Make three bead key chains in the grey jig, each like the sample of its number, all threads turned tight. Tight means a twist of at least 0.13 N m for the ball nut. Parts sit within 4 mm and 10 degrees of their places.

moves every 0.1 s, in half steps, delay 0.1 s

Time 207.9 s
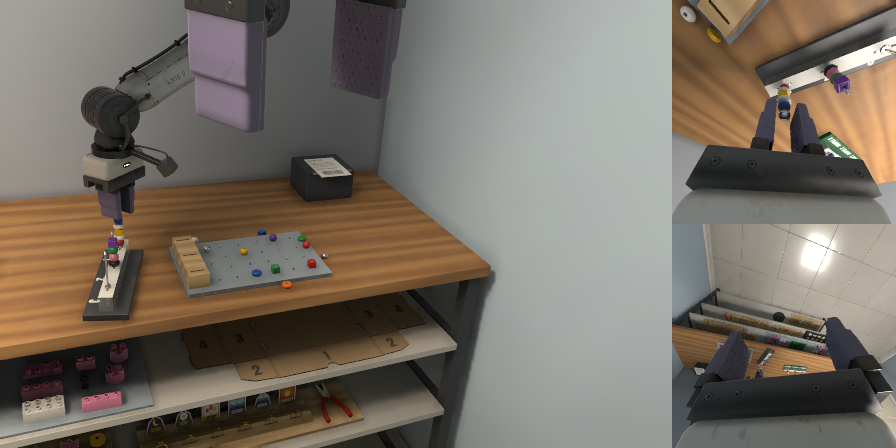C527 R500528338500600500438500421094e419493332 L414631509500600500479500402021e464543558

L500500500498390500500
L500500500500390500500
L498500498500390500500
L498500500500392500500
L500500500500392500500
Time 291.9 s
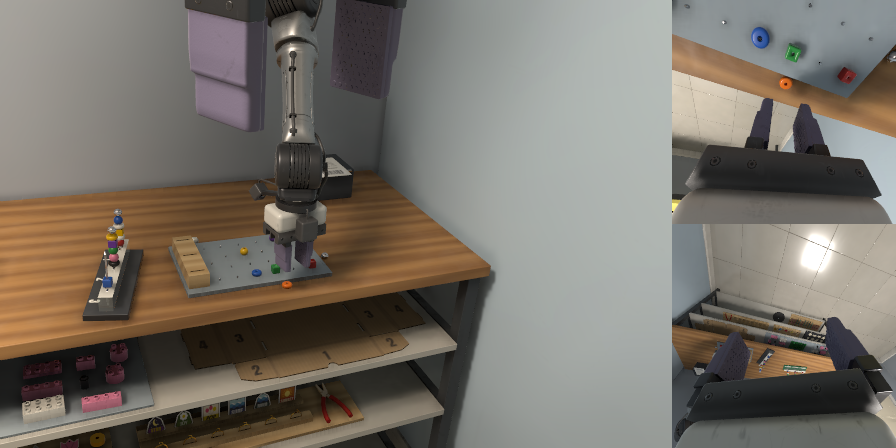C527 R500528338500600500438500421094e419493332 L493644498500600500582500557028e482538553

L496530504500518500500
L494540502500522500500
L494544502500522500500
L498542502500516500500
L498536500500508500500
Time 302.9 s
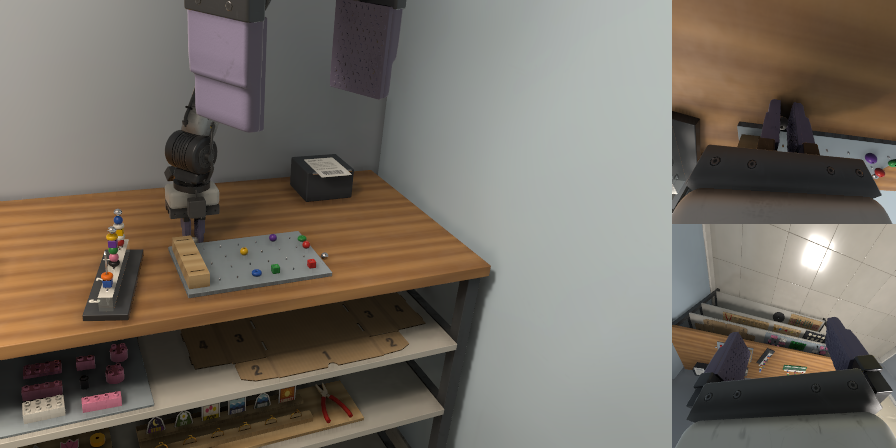C527 R500528338500600500438500421094e419493332 L441656538500600500591500542013e459536567

L500472500
L500444498
L497424486
L487420465
L477434438e516486505
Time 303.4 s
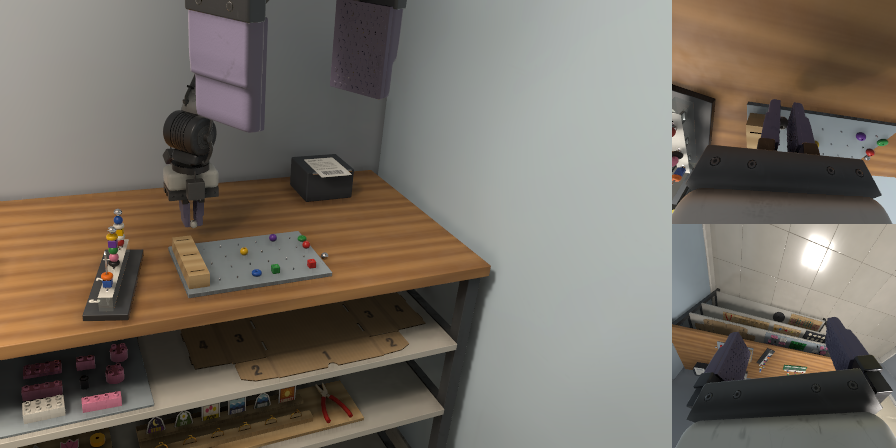C527 R500528338500600500438500421094e419493332 L440642535500600500591500542013e463528573

L470452418
L465464406
L462468405
L465470406
L467472406
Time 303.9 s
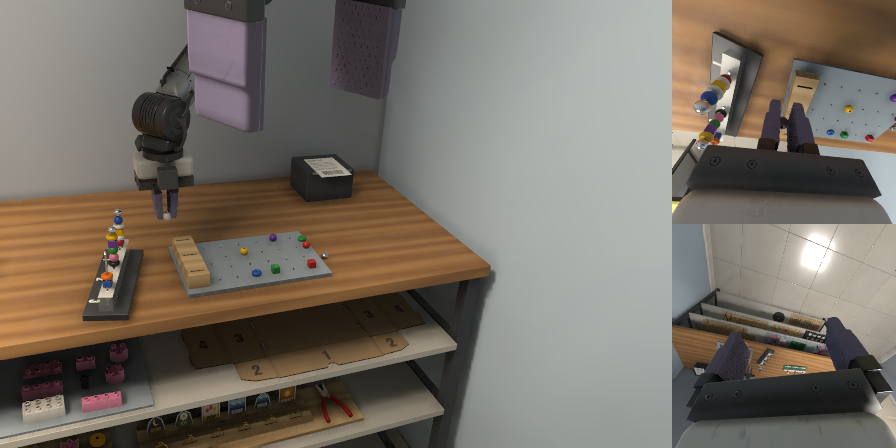C527 R500528338500600500438500421094e419493332 L431632512500600500591500542013e460534569

L465472406
L464472404
L464470404e470552452
L467472408
L471480416
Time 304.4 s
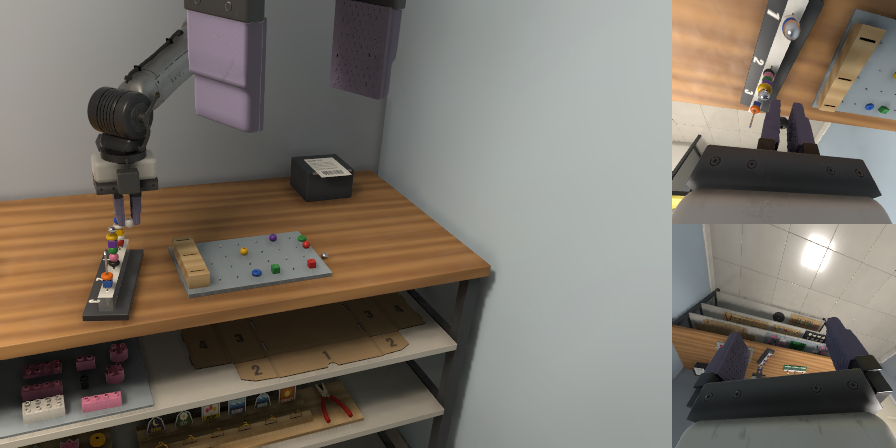C527 R500528338500600500438500421094e419493332 L422624488500600500591500542013e452547558

L472492428
L482514455
L494530480
L502524498
hold
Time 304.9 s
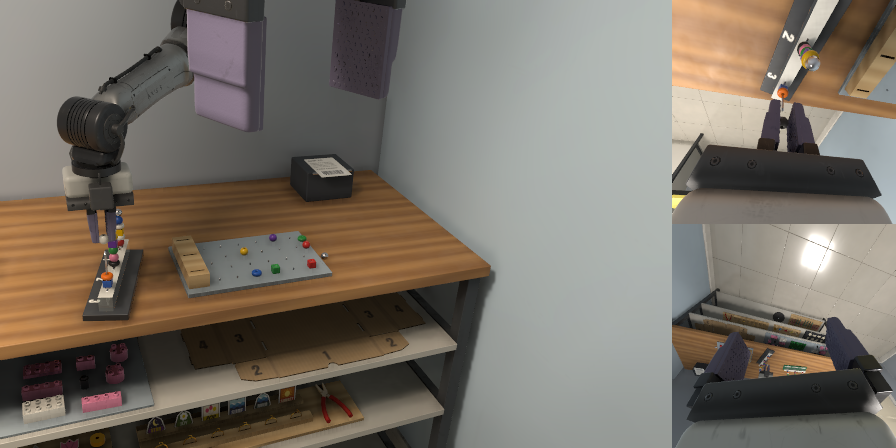C527 R500528338500600500438500421094e419493332 L419627478500600500591500542013e446553549

hold
L500502500
L498506500
L498510500
L498510500
L500510502
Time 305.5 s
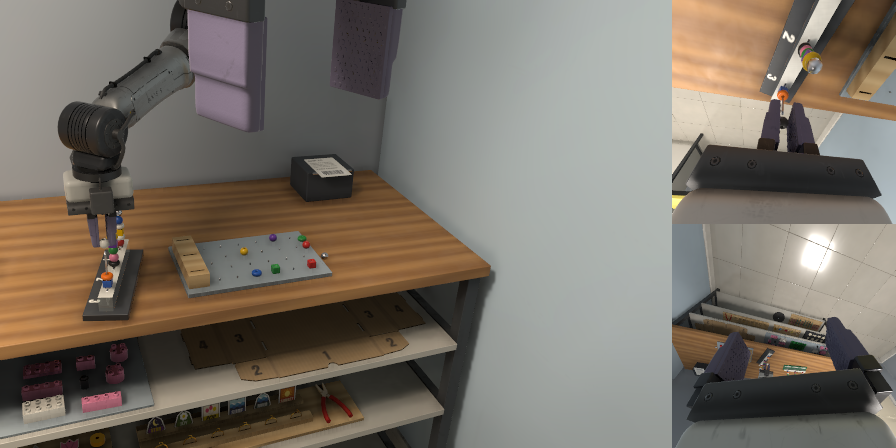C527 R500528338500600500438500421094e419493332 L418629478500600500591500542013e446554549

L500508502
L500508500
L500508498
L500510500
hold
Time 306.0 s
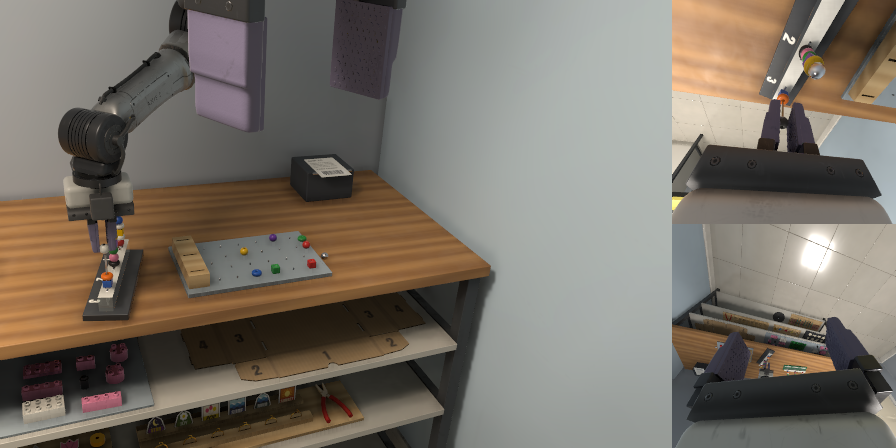C527 R500528338500600500438500421094e419493332 L418631478500600500591500542013e445554548

hold
hold
L502518500
L502536500
L500542498
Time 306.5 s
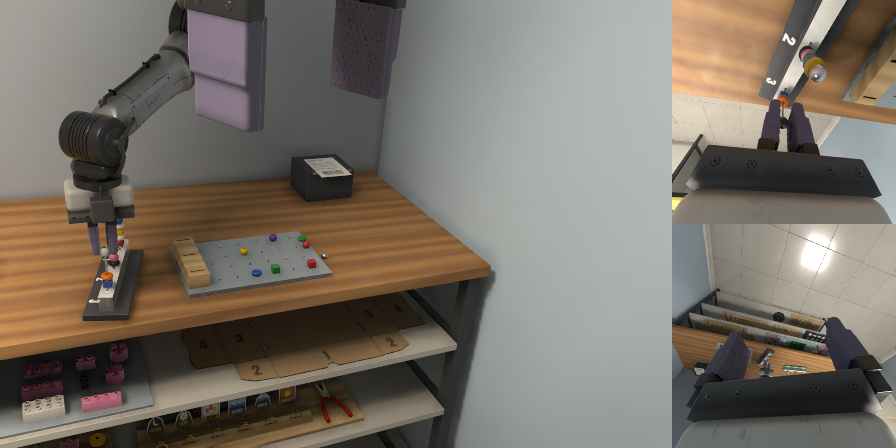C527 R500528338500600500438500421094e419493332 L419634478500600500591500542013e445555547

L500536498
L500522500
hold
hold
hold
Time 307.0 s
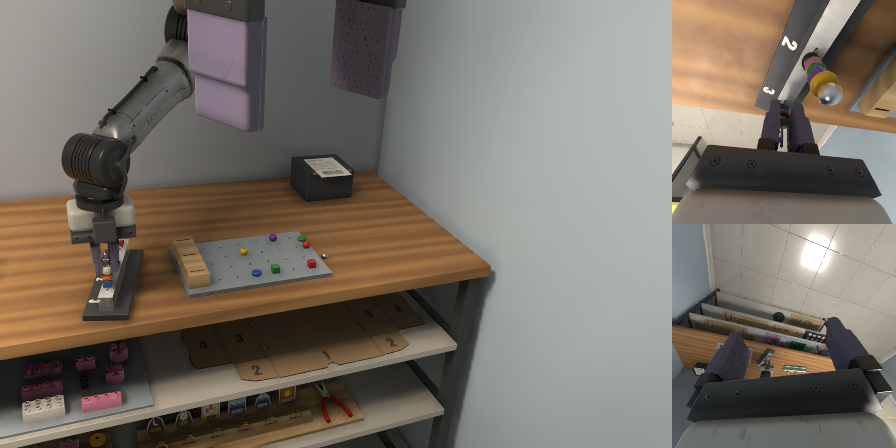C527 R500528338500600500438500421094e419493332 L419640478500600500591500542013e444556545

L500500500500500500515
hold
hold
hold
hold
hold
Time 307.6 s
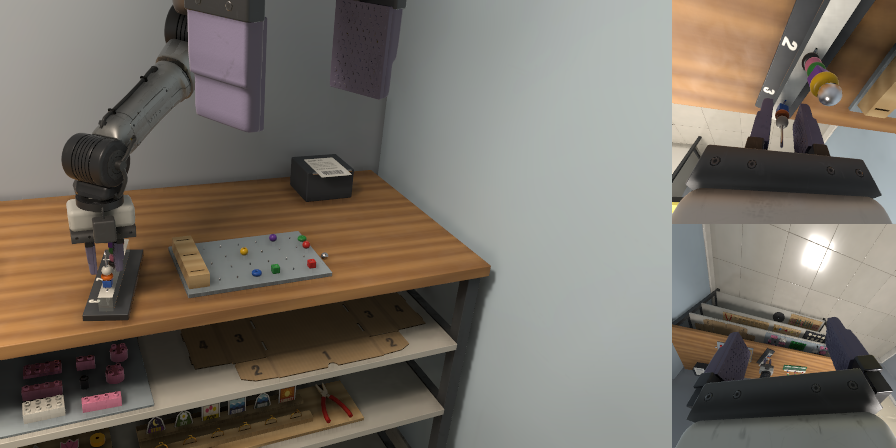C527 R500528338500600500438500421094e419493332 L419640478500600500591500542028e444556545

L500482500
L500450500e513490515
L513432511500504500500
L537432531500514500500
L560456553500522500500
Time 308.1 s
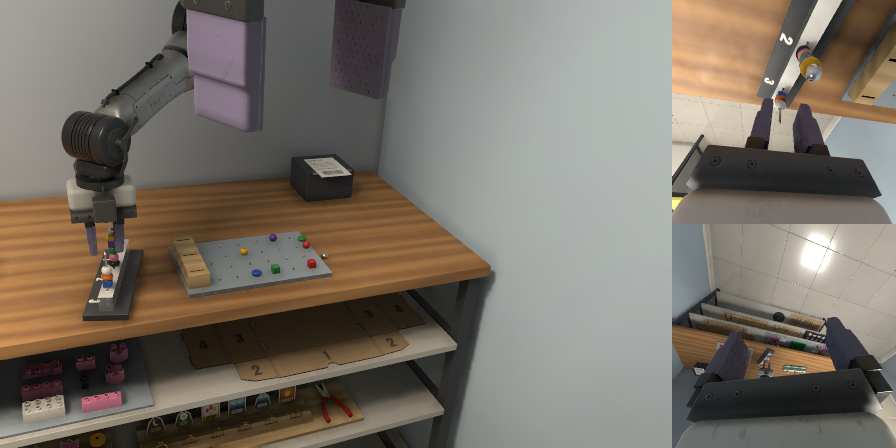C527 R500528338500600500438500421094e419493332 L421628480500600500592500538028e450552551

L576486568500528500500
L584510572500532500500
L586518574500534500500
L586520574500532500500
L584520576500532500500
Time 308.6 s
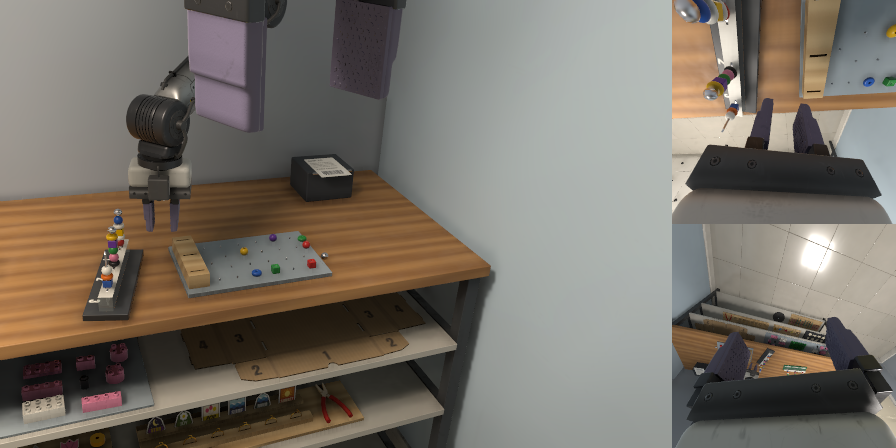C527 R500528338500600500438500421094e419493332 L442629498500600500599500512028e469538561

L584520576500532500500
L584520576500532500500
L586518574500532500500
L584518574500534500500
L584520574500532500500
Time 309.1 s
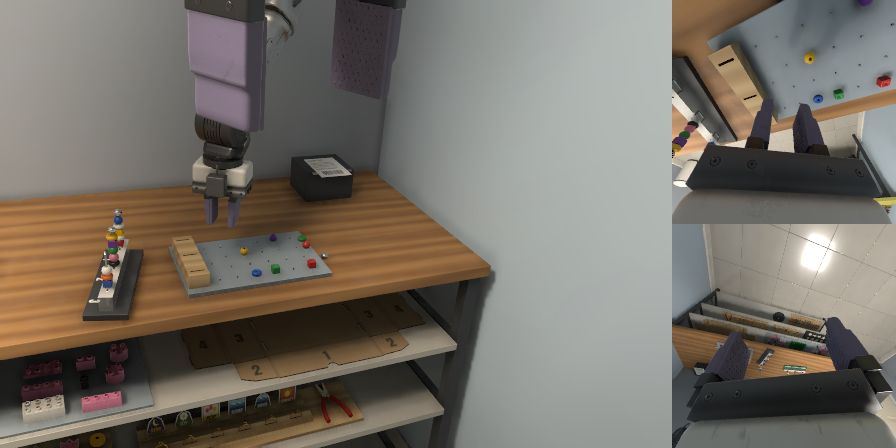C527 R500528338500600500438500421094e419493332 L464634518500600500598500482028e483524566

L584520574500532500500
L584518574502532500500
L586518576502532500500
L582518572500532500500
L575518566500530500500e531484486
